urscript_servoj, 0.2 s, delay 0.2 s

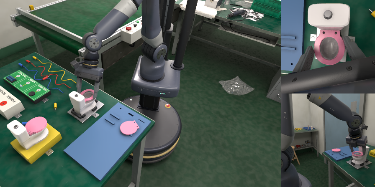R joints 41 19 103 23 39 -51, 426 -249 892, 43 -5 -90, -10 -99 1, 67. Torso joints 385. Base. Camera 1012 57 1513, -71 -8 -69, -17 98 6
servoj([0.7240, 0.3267, 1.7932, 0.4022, 0.6865, -0.8918])
rq_move(99)
set_torso([0.385])
set_base([0.000, 0.000, 0.0000])

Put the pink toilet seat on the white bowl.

servoj([0.7226, 0.3435, 1.8078, 0.4172, 0.6576, -0.9096])
rq_move(108)
set_base([0.000, 0.000, 0.0006])
